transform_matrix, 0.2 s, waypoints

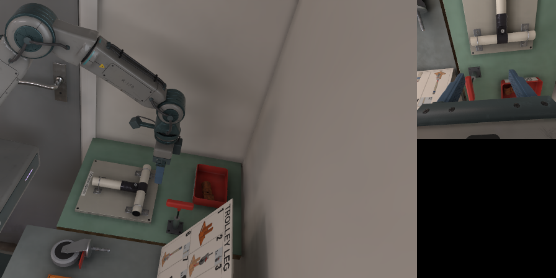R 565 126 191, 0 0 -100, -3 100 0, 80. Base. Camera 622 -705 1041, 5 76 -65, 98 10 19
matrix: -0.999 -0.032 -0.003 0.565 -0.032 0.999 0.002 0.126 0.003 0.002 -1.000 0.191; gripper: 0.080
base: 0.000 0.000 0.000

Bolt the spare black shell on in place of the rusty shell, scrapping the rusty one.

matrix: -0.999 -0.037 -0.003 0.537 -0.037 0.999 0.002 0.148 0.003 0.003 -1.000 0.206
